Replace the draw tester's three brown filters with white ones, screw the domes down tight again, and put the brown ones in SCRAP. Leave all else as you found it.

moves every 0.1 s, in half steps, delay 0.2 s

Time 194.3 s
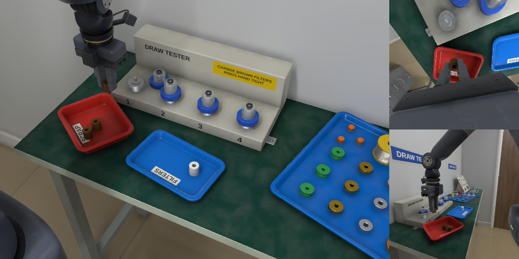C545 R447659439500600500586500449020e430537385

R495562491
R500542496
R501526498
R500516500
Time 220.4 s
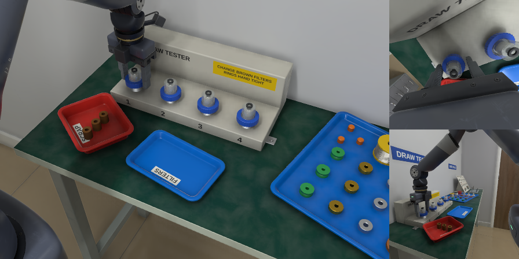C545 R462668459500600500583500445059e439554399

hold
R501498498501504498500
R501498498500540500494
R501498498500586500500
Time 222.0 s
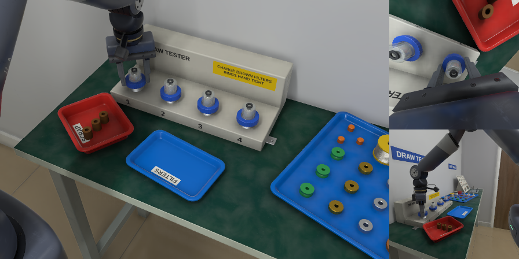C545 R462668459501600500400501490050e438554399

R500498496501620503500
R500498496501620503500
R500498496501620503500
R500498496503620503500
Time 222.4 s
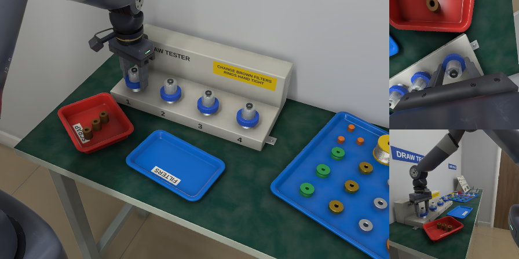C545 R462669459501600499430501572050e438554399

R499498497504620502500
R499498497504620502500
R499498497504620502500
R499498497504622502500
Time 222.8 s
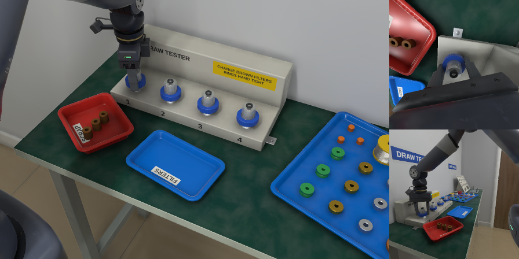C545 R462669459500600498513502599050e438555399

R501498498503622499500
R501498498503620499500
R501498498503620499500
R501498498501616498500
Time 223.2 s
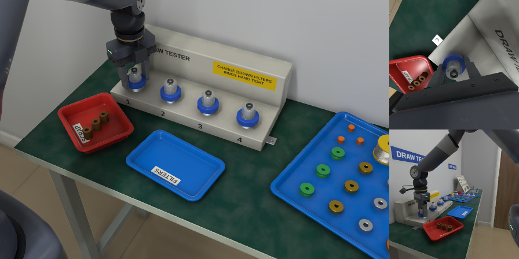C545 R462669459499600499580501560050e439555399

R501498498501580498500
hold
R501498498501506498500
hold
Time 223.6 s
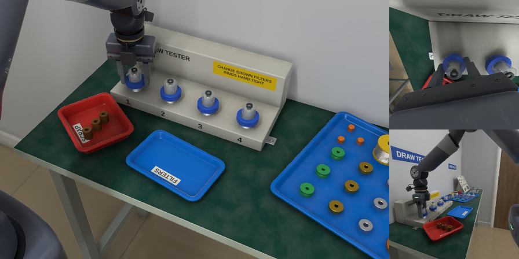C545 R462669459499600500599501485050e439555399

R501498498501500498510
R501498498501500498509
hold
hold
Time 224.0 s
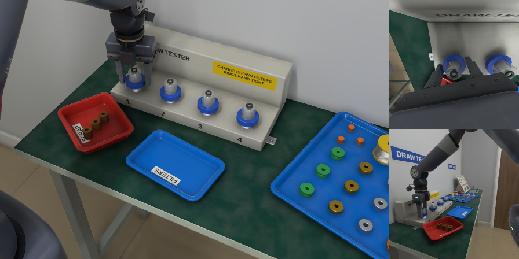C545 R462669459500600500599500484060e439554399

R499498497500496500500
R499498497500458500500
R501498498500412500500
R501498498500388500500
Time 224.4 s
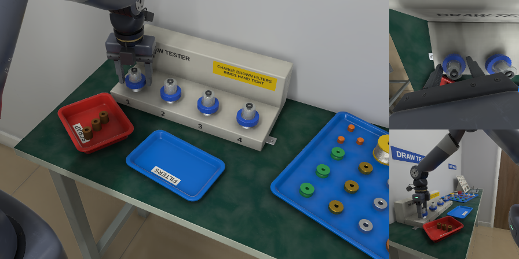C545 R462669459500600500599500489059e438554399

R501498498500382500500
R499498497501380498500
R499498497501380498500
R499498497500380500500
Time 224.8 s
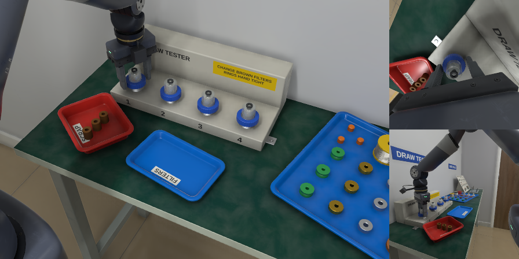C545 R462669459500600500575500566059e439555399

R501498498500382500500
R502498496501380498500
R502498496501380498500
R499498497498380499500
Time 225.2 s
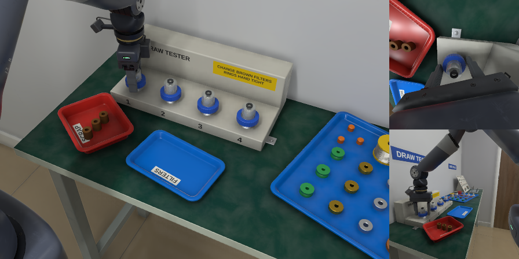C545 R462669459500600500506500600059e439555399

R501498498498380499500
R501498498500380500500
R501498498501380498500
R499500497501382498500
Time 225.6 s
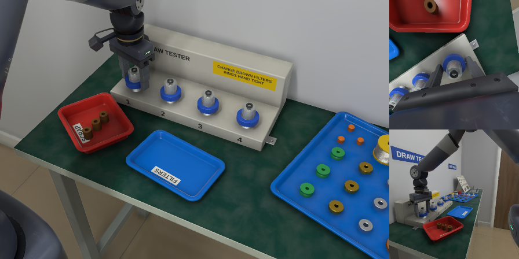C545 R462669459500600499425500567059e438555399

R499498497500382500500
R501498498500380500500
R501498498501380498500
R499498497501380498500
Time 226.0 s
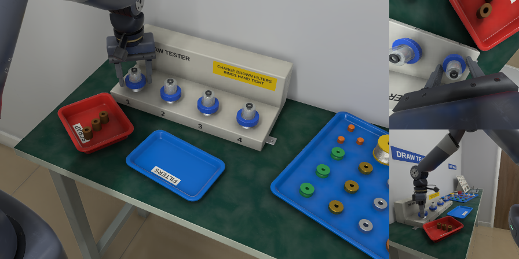C545 R462669459500600500404500472059e438554399

R499498497499380497500
R501498498499382497500
R501498498500380500500
R501498498500380500500
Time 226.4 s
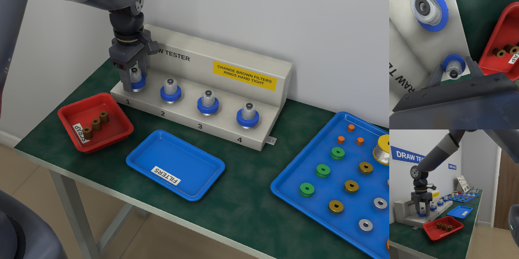C545 R462669459501600500462500408059e438554399

R499498497501380498500
R499498497501380498500
R499498497500384500500
R501498498500422500500
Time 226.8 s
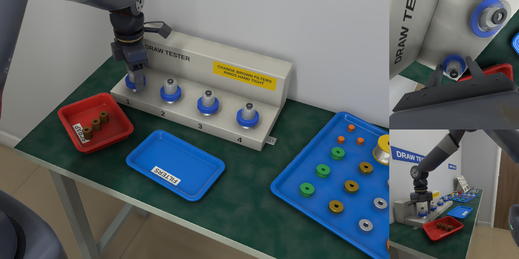C545 R462669459500600500549500413059e438554399

R501498498500468500500
hold
hold
R501498498500502500487
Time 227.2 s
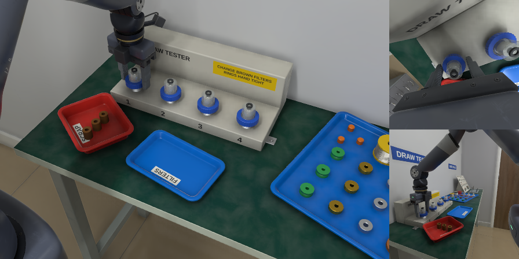C545 R462669459500600500583500445059e439554399

hold
hold
hold
R500498496501502498500
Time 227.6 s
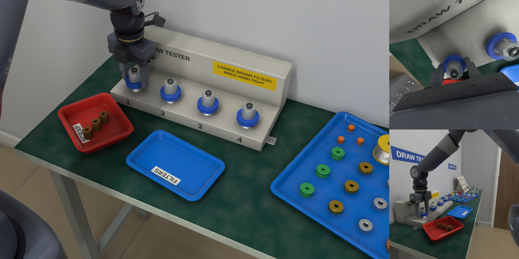C545 R462669459500600500583500444050e439555399

R500500496500540500494
R500500496500588500500
R500500496500614500500
R500500496501620503500
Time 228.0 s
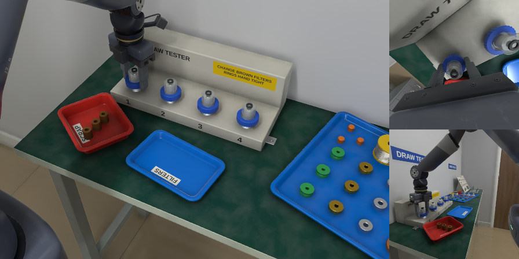C545 R462669459500600500576500435050e439554399

R499500497501622503500
R499500497501620503500
R499500497502620501500
R499500497502620501500
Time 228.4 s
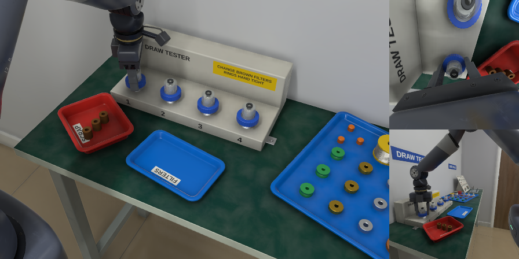C545 R462669459501600500487500401050e438554399

R499500497502620501500
R501500498502620501500
R501500498502620501500
R501500498502620501500
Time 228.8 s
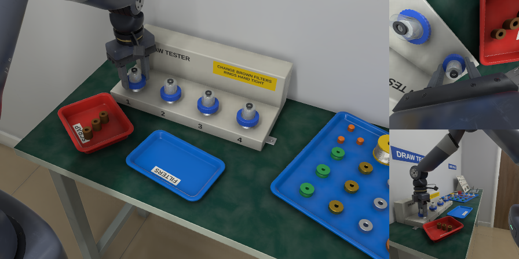C545 R462669459501600499421500439050e438555399

R501500498502620501500
R501500498502622501500
R501500498502620501500
R501500498502620501500
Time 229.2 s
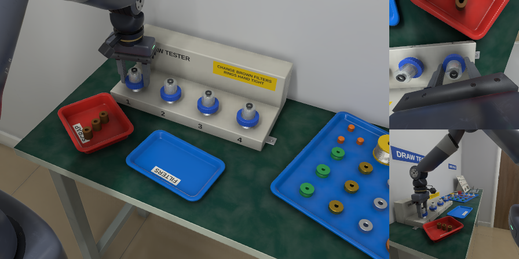C545 R462669459500600499403500524050e438555400

R501500498503618499500
R501500498503618499500
R501500498502620501500
R501500498504622502500
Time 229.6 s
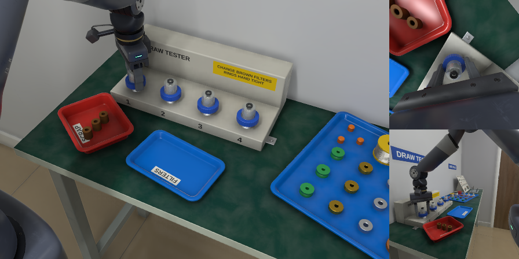C545 R462669459500600499468501595050e438555400

R502500496503620499500
R502500496503620499500
R502500496503620499500
R502500496503620499500
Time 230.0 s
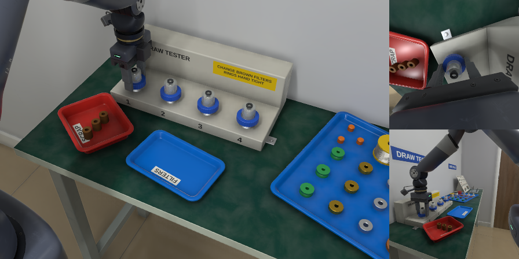C545 R462669459499600499555501584050e439555400

R502500496503620499500
R502500496501616498500
R502500496500580500500
R502500496500532500500
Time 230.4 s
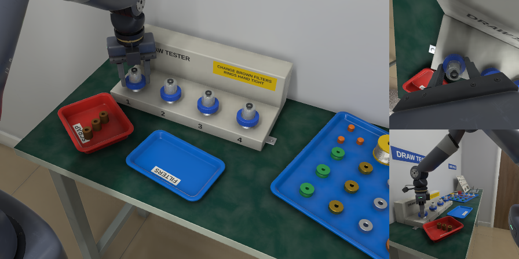C545 R462669459499600500600501509050e439555399

hold
hold
R501498498500500500500
hold
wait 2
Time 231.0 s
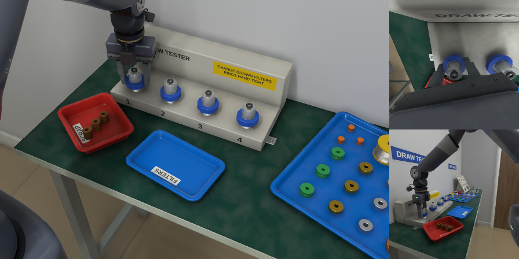C545 R462669459499600500599501484050e439555399

R501498498500500500510
R501498498500500500509
hold
hold
hold
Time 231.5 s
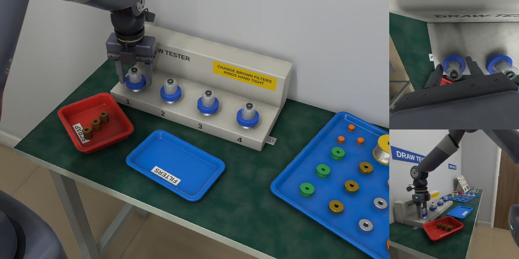C545 R462669459499600500599501483059e439555399

R499498497501470498500
R500500496501428498500
R500498496500402500500
R499498497500394500500
R499498497501394498500
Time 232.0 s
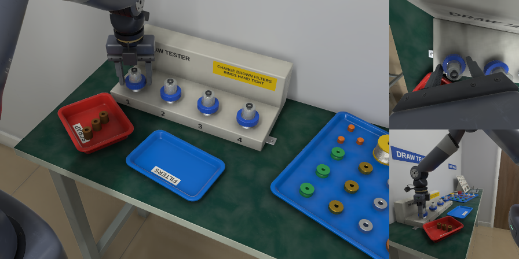C545 R462669459500600500600500500059e439555399

R499498497501394498500
R501498498500420500500
R501498498500464500500
R501498498500492500500
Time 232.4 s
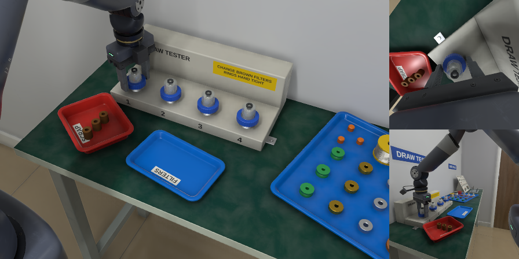C545 R462669459500600500564500577059e438555399

hold
R499498497500500500486
hold
hold
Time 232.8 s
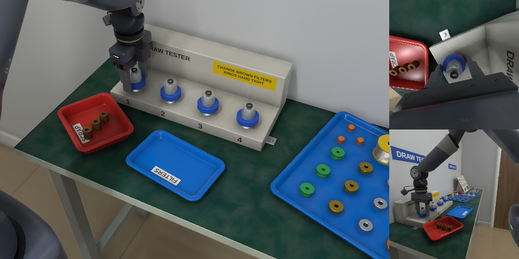C545 R462669459500600500550500587059e439555399

hold
hold
R499498497500522500493
R499498497500556500504
R499498497500578500500
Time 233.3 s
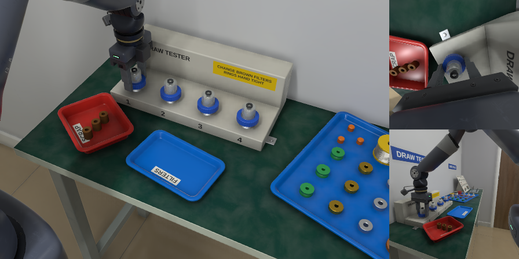C545 R462669459500600500550500587050e438555399

R499498497501584503500
R499498497501582503500
R499498497500578500500
R499498497500568500500
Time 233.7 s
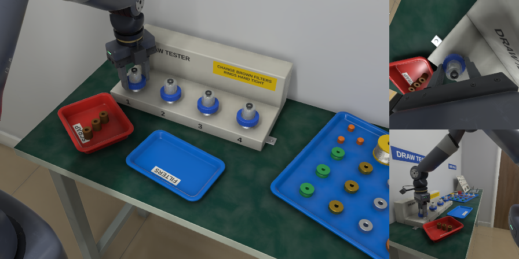C545 R462669459500600500581500558050e438555399

R499498497501556503500
R500498496501540503500
hold
R501498498500508500500
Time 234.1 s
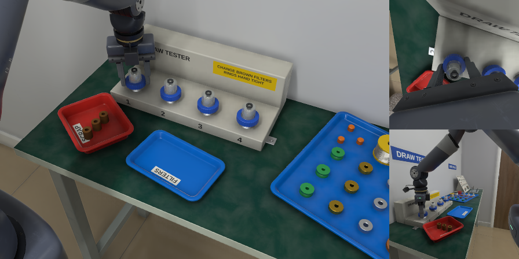C545 R462669459500600500600500507050e439555399

hold
R499498497500508500536
hold
R501498498
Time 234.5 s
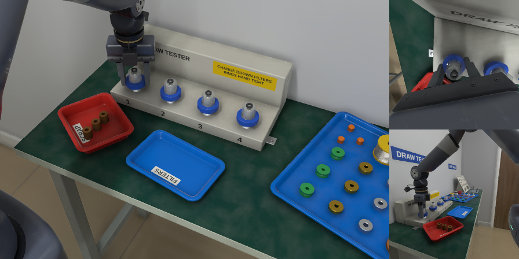C545 R462669459500600500600500501050e439555399

hold
hold
hold
hold
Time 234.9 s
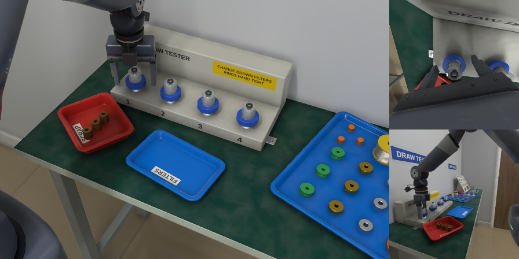C545 R462669459500600500600500498085e439555399

R501490498
R499474497
R499450497
R499430497
R499416493
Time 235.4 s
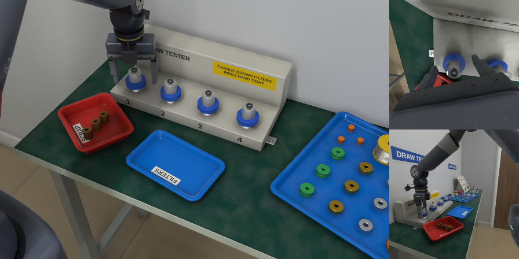C545 R462667459500600500600500498085e438553398

R495408487
R487414469
R476426449500498500500
R473450441
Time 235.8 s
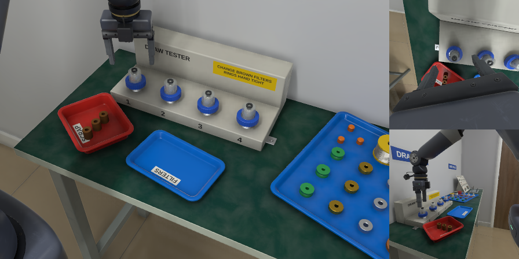C545 R461652458500600500600500498085e435544391

R474476448
R484492465
R494498484
hold
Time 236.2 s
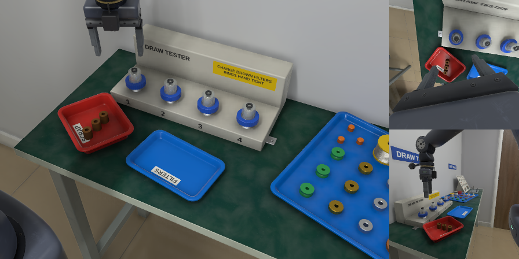C545 R456639447500600501600500499085e431534380

hold
hold
hold
hold
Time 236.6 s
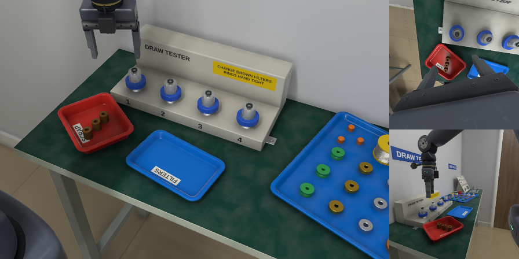C545 R455639445500600501600500499085e430533379

hold
hold
hold
hold
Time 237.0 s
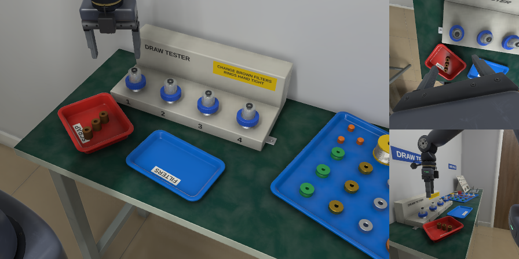C545 R455639445500600500600500499085e430533379

hold
hold
hold
hold
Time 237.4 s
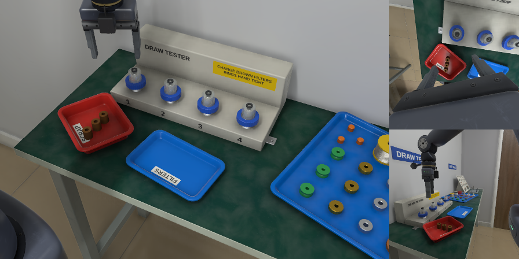C545 R455639446500600500600500499085e430533379

done
